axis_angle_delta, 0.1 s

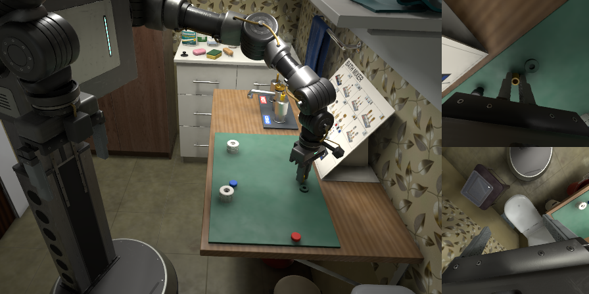R 350 -260 1210, 0 0 -100, 0 100 0, 110. L 647 288 908, 0 0 -100, -40 -92 0, 16. Base. Camera 740 -531 1561, -34 74 -58, 90 44 4

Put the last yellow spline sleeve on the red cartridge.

right position: 0.0 0.0 0.0
left position: -0.1 0.1 0.4; rotation: -0.10 -0.87 -0.48 0.1; gripper: 0.9
base: 0.0 0.0 0.0
